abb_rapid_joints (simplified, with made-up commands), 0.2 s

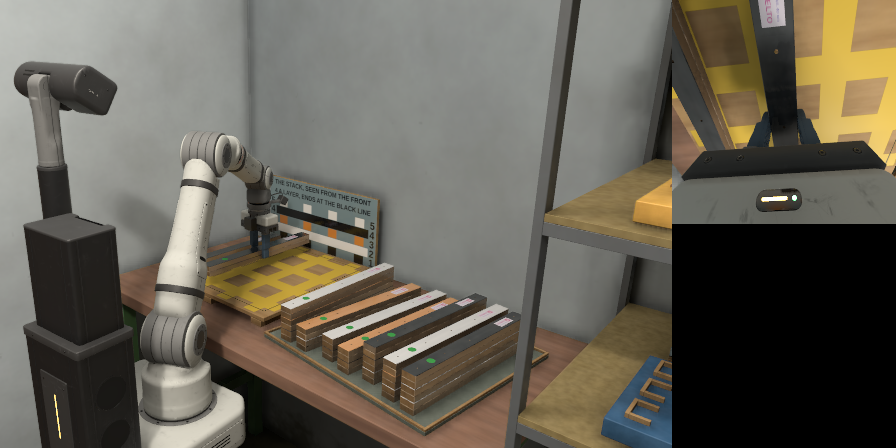R joints -23 24 92 -1 64 29, 565 211 78, 0 -1 -100, -11 -99 1, 34. Torso joints 313. Base. Camera -692 -918 694, 79 54 -30, 57 -82 2
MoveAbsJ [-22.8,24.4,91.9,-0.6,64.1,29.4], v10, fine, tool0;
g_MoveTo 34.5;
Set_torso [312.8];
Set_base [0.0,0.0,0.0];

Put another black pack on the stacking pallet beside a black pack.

MoveAbsJ [-24.5,27.0,90.8,0.0,62.4,30.3], v150, fine, tool0;
g_MoveTo 0.0;
Set_base [-0.2,0.0,0.0];
